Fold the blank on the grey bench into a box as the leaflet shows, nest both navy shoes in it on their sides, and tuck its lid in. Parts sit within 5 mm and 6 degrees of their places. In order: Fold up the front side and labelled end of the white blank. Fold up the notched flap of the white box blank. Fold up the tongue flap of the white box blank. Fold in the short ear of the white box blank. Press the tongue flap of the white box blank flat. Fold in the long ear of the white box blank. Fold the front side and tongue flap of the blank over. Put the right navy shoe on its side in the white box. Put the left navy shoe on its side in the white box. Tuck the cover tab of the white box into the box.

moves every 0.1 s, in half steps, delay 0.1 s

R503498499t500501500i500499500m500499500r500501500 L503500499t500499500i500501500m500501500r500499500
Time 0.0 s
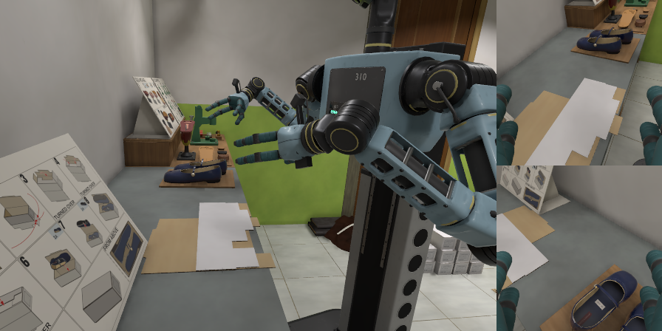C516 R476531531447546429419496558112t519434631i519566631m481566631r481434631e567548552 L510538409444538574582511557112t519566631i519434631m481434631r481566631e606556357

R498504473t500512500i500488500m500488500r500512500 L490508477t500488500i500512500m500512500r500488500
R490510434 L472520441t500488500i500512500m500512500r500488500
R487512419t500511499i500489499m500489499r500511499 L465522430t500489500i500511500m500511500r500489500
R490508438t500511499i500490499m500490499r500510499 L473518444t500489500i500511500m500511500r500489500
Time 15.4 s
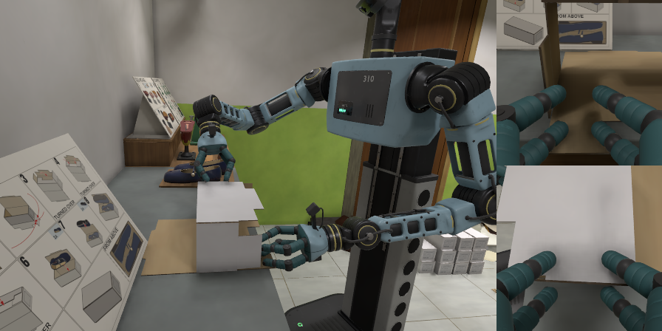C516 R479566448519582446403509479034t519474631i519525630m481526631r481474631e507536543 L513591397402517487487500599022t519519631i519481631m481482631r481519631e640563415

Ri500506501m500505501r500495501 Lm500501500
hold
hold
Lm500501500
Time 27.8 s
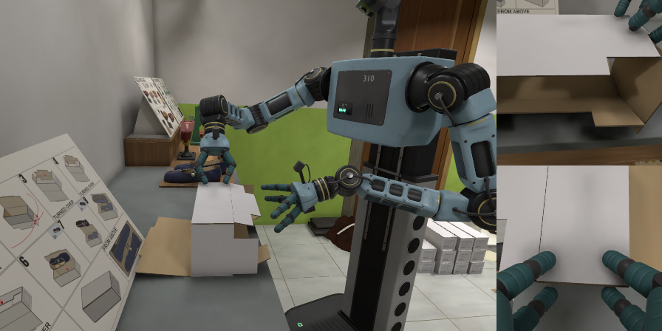C516 R479568446508586450401500484039t518472631i519528631m481529631r481472631e506535542 L514580427407535492492500600112t518594613i519405612m481406613r481595613e637563408

Rm500499500 L516600455501488487500
L503572471501492492500
hold
L500516494
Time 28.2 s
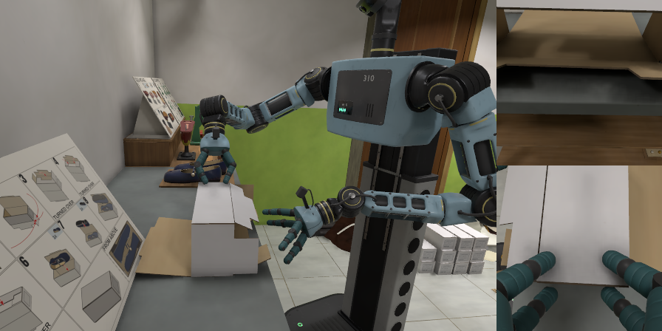C516 R479568446508586450401500484039t518472631i519528631m481528631r481472631e506535542 L517595420409540486485500599112t518594613i519406613m481406613r481595613e641562411

hold
hold
hold
Ri500501500
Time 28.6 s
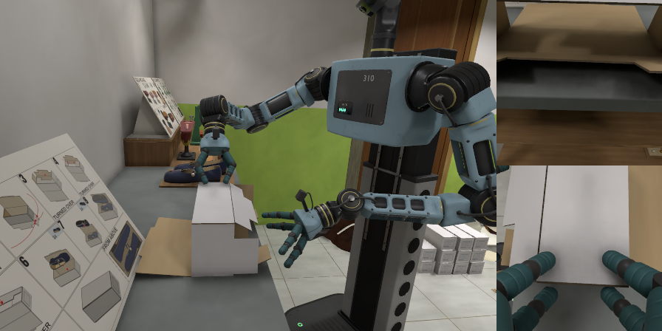C516 R479568447508586450401500484039t518472631i519528631m481528631r481472631e506535542 L517596420410541486484500599112t518594613i519406613m481406613r481595613e640563412

hold
Rt500499501
hold
R503510497 L494498487501504492500
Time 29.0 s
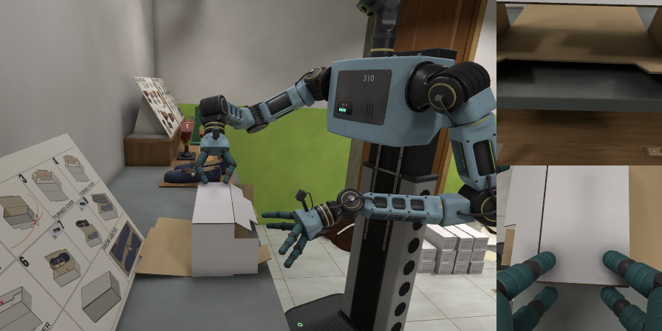C516 R479568447508586450401500483039t518472631i519528631m481528631r481472631e506535542 L517596420410541486484500599112t518594613i519406613m481406613r481595613e640563412

R504510491 L486498469504508480500
R504510484 L474498462503510475500
R504510480t500498501 L466500467503508475500
L463488479e443498443
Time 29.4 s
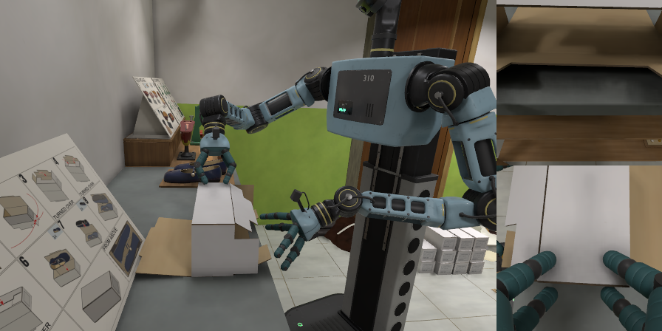C516 R479568445509586450401500483039t519473631i519528631m481528631r481472631e506535541 L514596416413548489488500599112t518594613i519406613m481406613r481595613e637562403

R503512493t500497500i500500501 L466470489e453500460
L468466494499502504500e471502482
Rm500501500 L470474495497502518500
Ri500501501 L472486495497498529500
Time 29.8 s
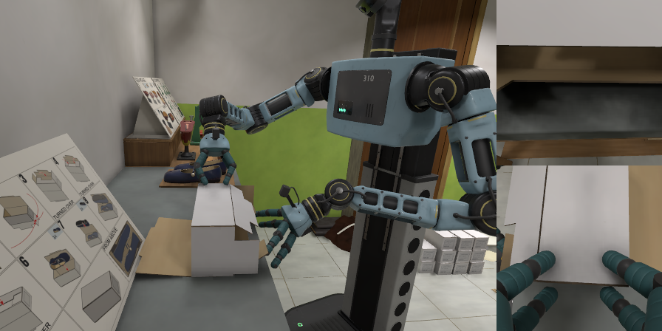C516 R479568444508586450401500483039t519472631i519527631m481527631r481472631e505535540 L509593414415552491489500599112t518594613i519406613m481406613r481595613e629562396

Rt499498501 L478494496496492533500
L484498496495486528500
L488500497496480520500
L488500497497476514500
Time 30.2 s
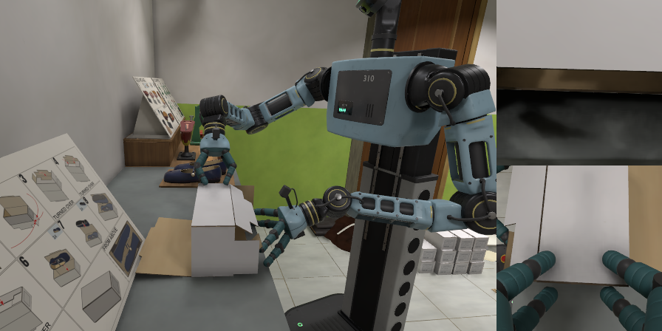C516 R479568444508586450401500484039t519472631i519528631m481528631r481472631e505535540 L505591413408537486485500599112t518594613i519406613m481406613r481595613e630564404

Rm500502500 L486500497498474510500
L483500495497472507500e479510597
Ri500502501 L478498496498468506500e469506595
L479498494499470502500e466504581
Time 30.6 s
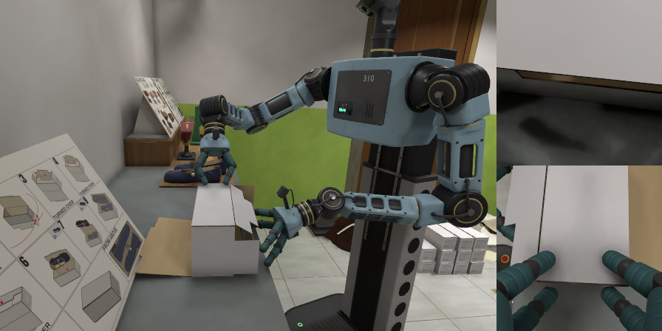C516 R479568444508586450401500484039t519472631i519528631m481528631r481472631e505535540 L502591412409532473471500596112t518594613i519406613m481406613r481595613e629567419

L484498496500476500500
L491498496500484500500
hold
Rt499497500m500500499
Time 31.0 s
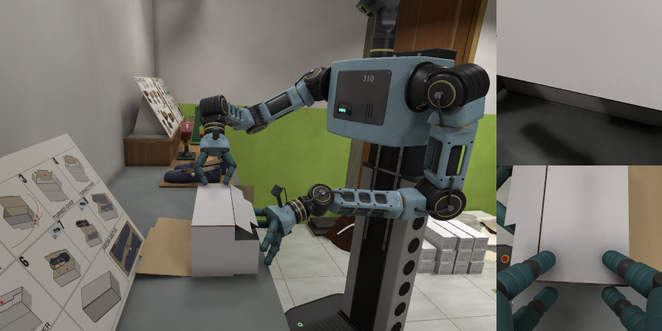C516 R479568444508586450401500484039t519472631i519528631m481529631r481472631e505536540 L500591411413531462460500592112t518594613i519406613m481406613r481595613e624567429

hold
L500500500
Rm500500501
Rt499498501m500499501
hold
Ri500503500 L502500490
L505500459
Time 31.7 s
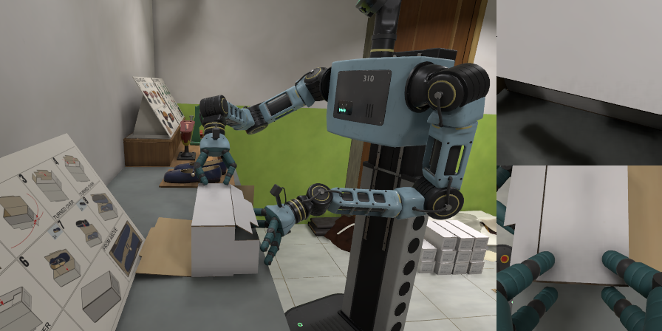C516 R479568444508586449401500484040t518472631i519527631m481529631r481472631e505536540 L500591411414531461459500591112t518594613i519406613m481406613r481595613e623567431

L505500438500504500500
L494500444500516500500
Ri500503501 L485498466500526500500
hold
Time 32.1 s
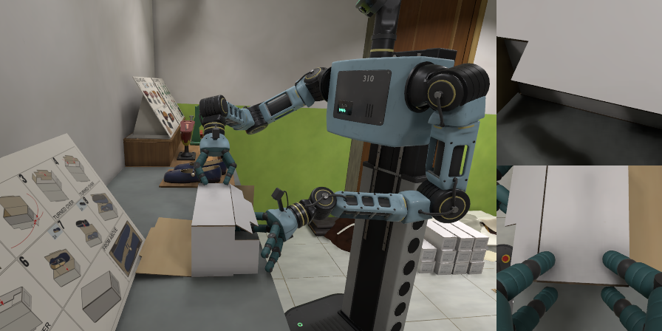C516 R479568444509586450401500483040t518472631i519528631m481528631r481472631e505536540 L500591404413531463461500592112t518594613i519406613m481406613r481595613e624568425

L491498501500514500500
L494500521
L492500538500504500500e495500513
L492500548500506500500e493502517
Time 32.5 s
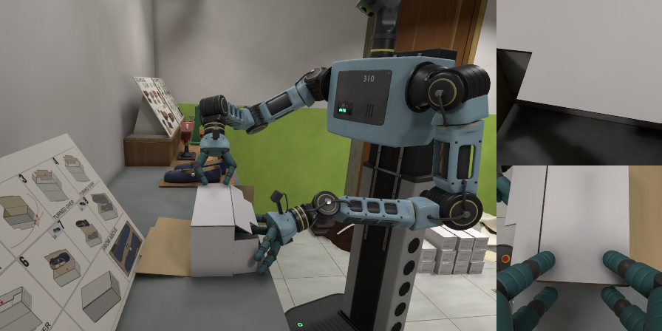C516 R479568444508586450401500484040t518472631i519528631m481528631r481472631e505536540 L498590403410531471470500595112t518594613i519404612m481406613r481595613e624568417

Rt500498501m500499499 L490500548500508500500i500502502e493500506
L491500544500514500500i500501501
L491500539500522500500
Ri500503501 L493500534500530500500
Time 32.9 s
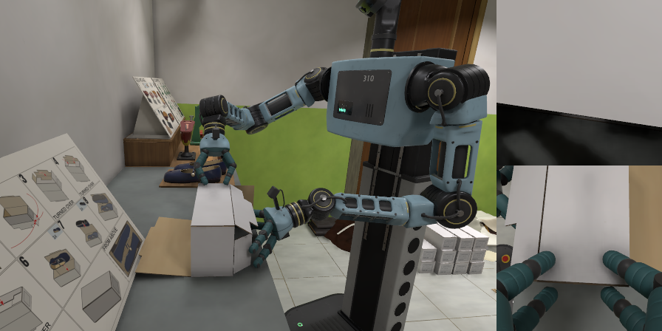C516 R479568444508586450401500484040t519472631i519528631m481528631r481472631e505535540 L496590411408531474473500596112t518594613i519406613m481406613r481595613e623568419

Rm500501501 L493500528500536500500
L497500518502538501500
L505500510500540500500
L523502507501538498500
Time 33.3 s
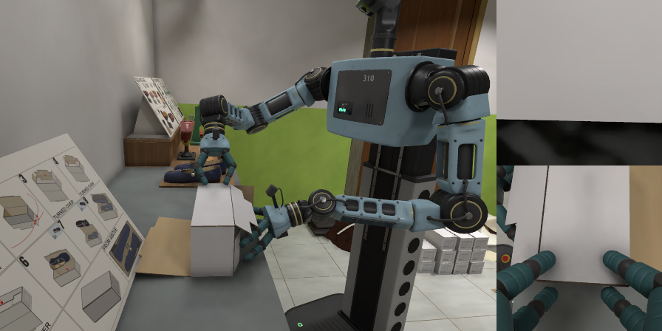C516 R479568444508586450401500483040t519472631i519528631m481528631r481472631e505535540 L495590416405531490490501599112t518594613i519406613m481406613r481595613e622567408

L538500507501538498500
L549500506501538498500
Rt499497501 L547500517500536500500
L534502546500520500500
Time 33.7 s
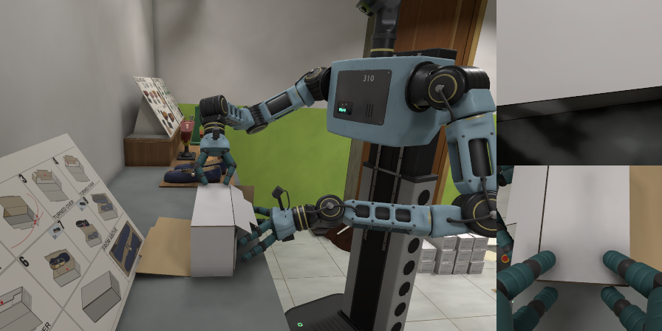C516 R479568444508586450401500483040t519472631i519528631m481528631r481472631e505535540 L500590418406531509510500599112t518594613i519406613m481406613r481595613e624561392

R504506500503502497500 L518500569502502501500
R508492501504506489500t499497500 L508500561502482501500e520538592
R516478502506510479500 L506498535500472500500e525538606
R532476502506508468500t500499500m500499499 L505498510500476500500e520524579
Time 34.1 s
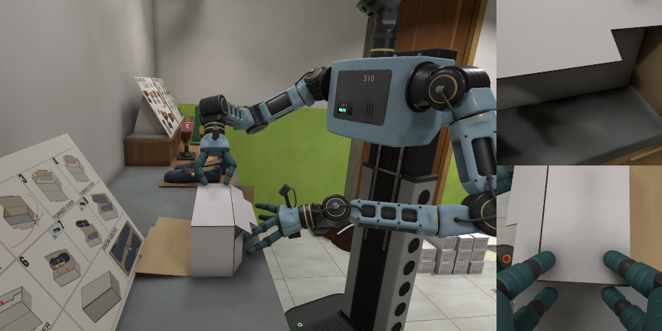C516 R479567444509586450401502484042t518471632i519529631m481529631r481472631e505535539 L504591426406531515516500599112t518594613i519406613m481406613r481595613e627562394

R540482501505506465500t501502500i500499500 L506496500500484500500e513512548
R533506502504502474500i500498500 L504486500500490500500
R521522502i500498499 L502470501500492500500
R510522502i500498499 L502452501500490500500
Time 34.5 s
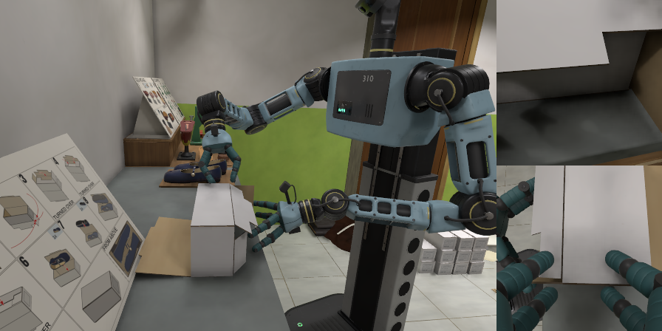C516 R484565444521585452402518489043t519471632i519530632m481528631r481472631e505535538 L504590427405531505505500600112t518594613i519406613m481406613r481595613e629564403

Rm500501501 L504438501500488500500
L504432501500486500500
R504512500 L504436501500484500500e498506521
Ri500500502 L502456501
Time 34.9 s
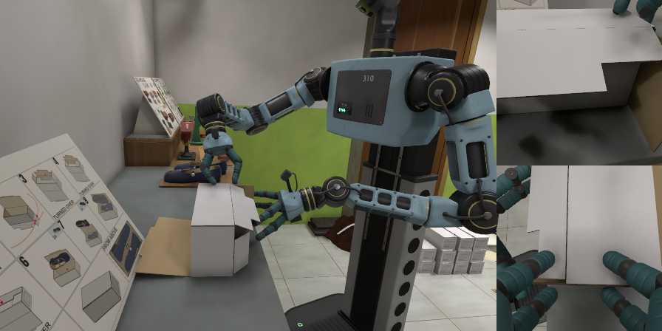C516 R485566444523584451403520488040t519472632i519528630m481528631r481472631e506536538 L504582427405532499499500600112t518594613i519406613m481406613r481595613e630565405

hold
Ri500501502
hold
Ri500504502 L502498501499500502500
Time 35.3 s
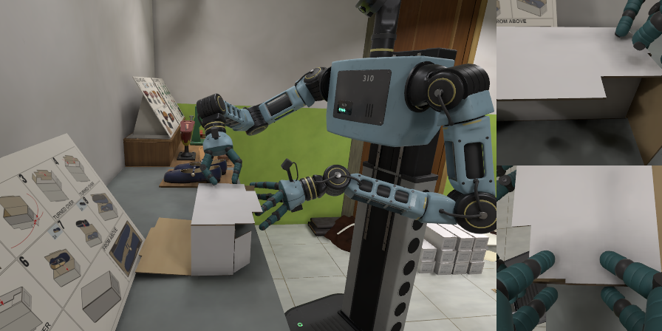C516 R485566444523584451403519488037t519472632i519525630m481528631r481472631e506536538 L505577427405532494494500600112t518594613i519406613m481406613r481595613e629565407

Li500500499
Ri500506503
Li500499499
Ri500507503 L500498500
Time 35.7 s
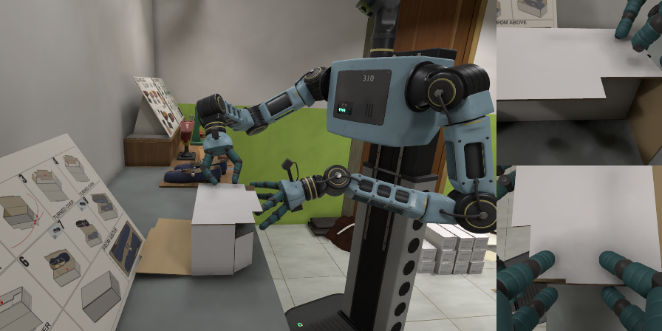C516 R485567444523584451403519488037t519472632i519525630m481528631r481472631e506536538 L505576427405531494494500600112t518594613i519408615m481406613r481595613e630565407

Ri500508502
Li500497497
Ri500509502
hold
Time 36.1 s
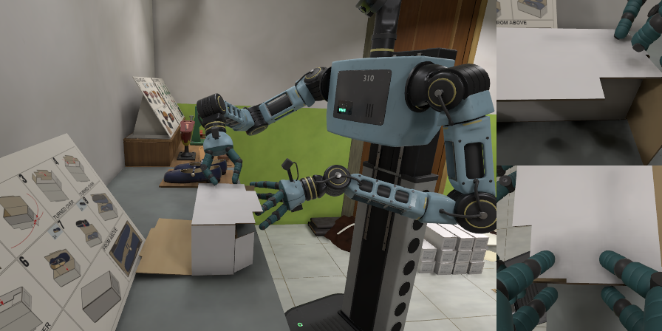C516 R485566444523584451403519488037t519472632i519525631m481528631r481472631e506536538 L505576427405531494494499600112t518594613i519406613m481406613r481595613e630565407

Ri500510502
L500500496
Ri500511502 L499500491498498499500i500497497
L500500483498496499500
Ri500511502 L501500475
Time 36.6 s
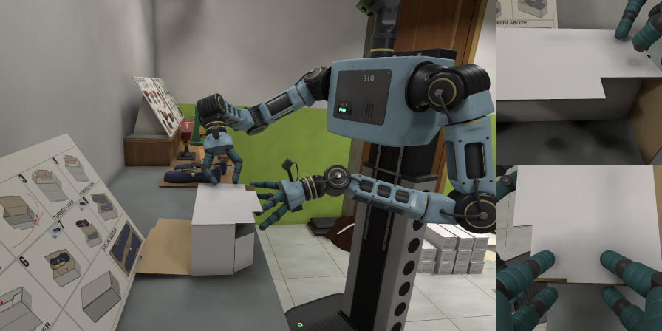C516 R485566444523584451403519488038t519472632i519526631m481528631r481472631e506536538 L505576427405531494494500600112t518594613i519406613m481406613r481595613e629565407

Ri500511502 L502508468i500497497
Ri500512502 L502524468500498500500
L502546473500496500500
L502570479i500499499
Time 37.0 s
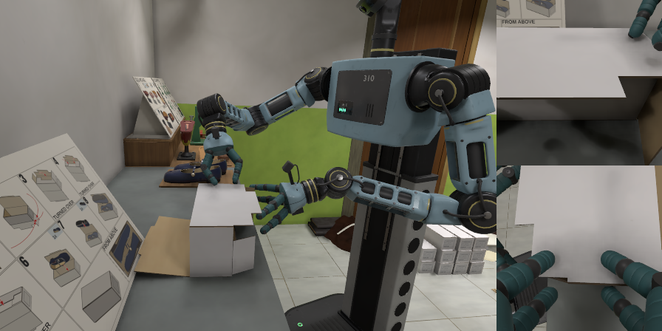C516 R485566444523584451403519488039t519472632i519526631m481528631r481472631e506536538 L505577422405531493492500600112t518595613i519405612m481406613r481595613e630565406

Ri500513502 L503576475498492499500i500501500e508504533
L502564462498488499500e506504533
L498542452500486500500
L485524445499486502500
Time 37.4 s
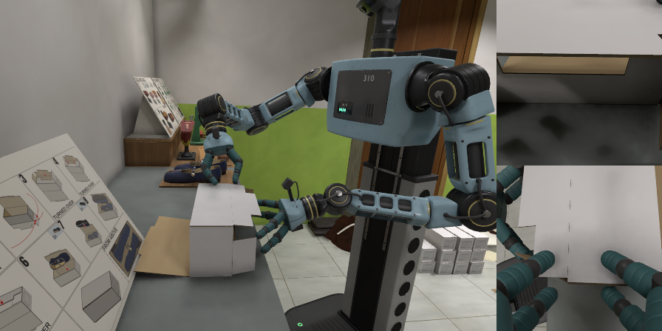C516 R485566444523584451403519488039t519472632i519526631m481528631r481472631e506536538 L505588418405531489489500599112t518595613i519409615m481406613r481595613e632565410

Ri500514502 L475512454500492504500
L467506474499500508500i500495496
L467502498498504510500
Ri500514501 L466500515497504512500
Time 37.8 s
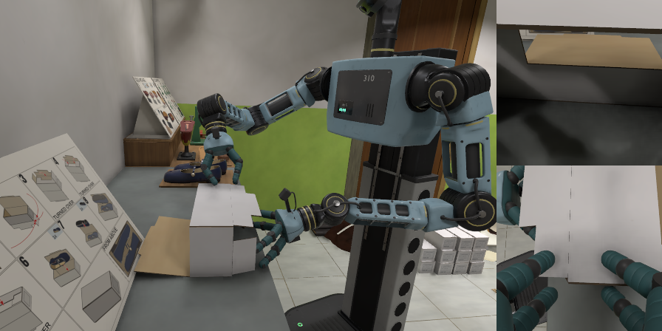C516 R486566444523584451403519488039t519472632i519527631m481528631r481472631e506536538 L502591411406529485484500599112t518595613i519410616m481406613r481595613e629566412

Ri500515501 L470498522497502512500
L472500523498500510500
L474500522
Ri500515502 L476500518500502504500
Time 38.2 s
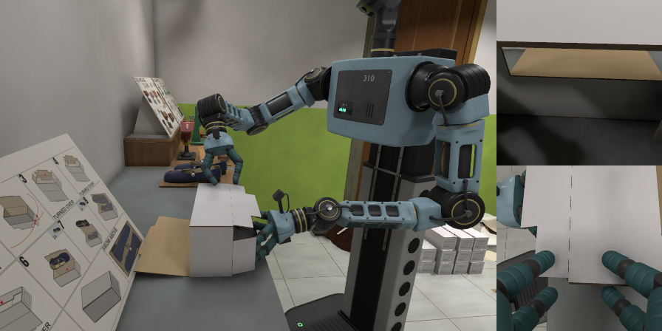C516 R486566444523584451403519488040t519472632i519527630m481528631r481472631e506536538 L497591413404523486486500599112t518595613i519406613m481406613r481595613e625567418

L480500512499504502500
hold
L495500502
hold
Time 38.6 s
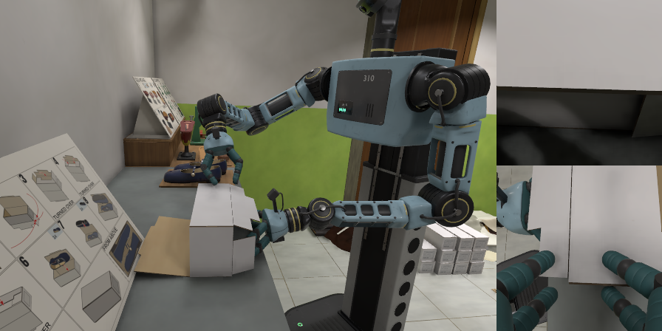C516 R486566444523584451403519488040t519472632i519527630m481528631r481472631e506536538 L493591416403521487487500599112t518595613i519406613m481406613r481595613e622568421

Ri500515502
hold
Ri500516503
hold
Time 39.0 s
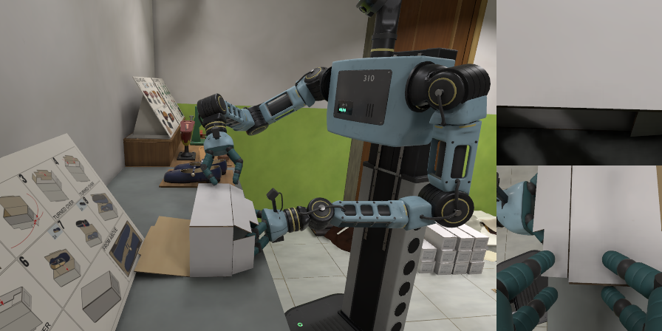C516 R486566444523584451403519488040t519472632i519527630m481528631r481472631e506536538 L493591416403521487487501599112t518595613i519406613m481406613r481595613e622568420

hold
Ri500516502 L497500501
hold
hold
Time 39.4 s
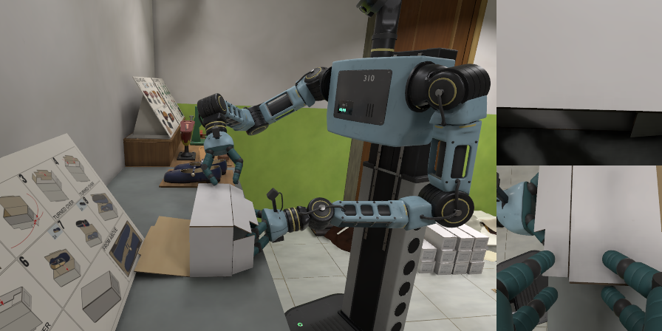C516 R486566444523584451403519488040t519472632i519528631m481528631r481472631e506536538 L493591416403521487487501599112t518594613i519406613m481406613r481595613e622568420

hold
hold
hold
hold
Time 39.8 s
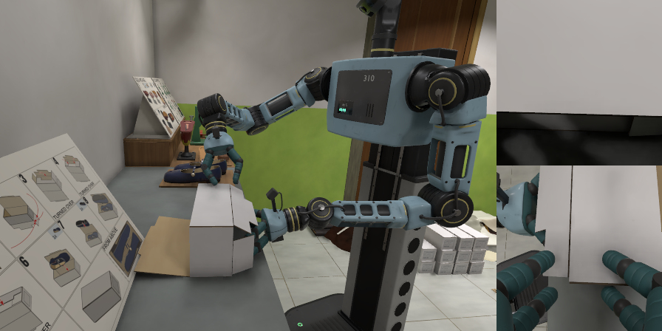C516 R486566444523584451403519488040t519472632i519528631m481528631r481472631e506536538 L493591416403521487487501599112t518594613i519406613m481406613r481595613e622568420

Le498500482
hold
Ri500516501 L503500497501494498500e501500486
L516500493501482496500e512500535
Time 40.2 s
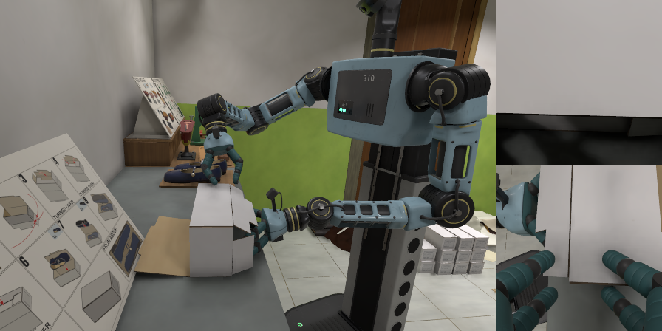C516 R486566444523584451403519488040t519472632i519528631m481528631r481472631e506536538 L493590416403521487487500599112t518594613i519406613m481406613r481595613e622568419

Ri500517501 L528498489501470496500e519496578
L538498481502460494500e521490611
L539500466502462494500
L529500449
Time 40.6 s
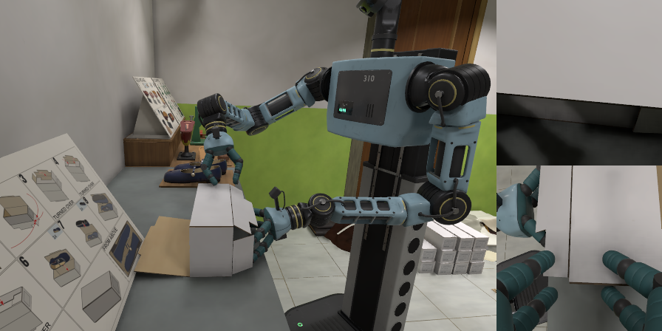C516 R486566444523584451403519488040t519472632i519528631m481528631r481472631e506536538 L496590414406523476475500597112t518594613i519406613m481406613r481595613e624568427

L515502441499492497500
L499502454500508500500
L489502472500518500500
L484500492499520502500
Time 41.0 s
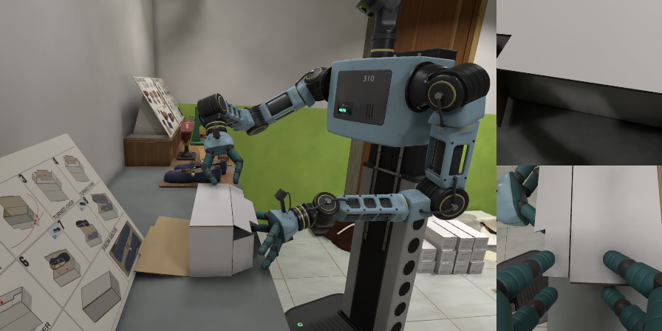C516 R486566444523584451403519488040t519472632i519528631m481528631r481472631e506536538 L500590407408524468467500594112t518594613i519406613m481406613r481595613e626567428

L483502504499518504500
L485502516499516502500
L487502523499514502500
L485502526499514502500
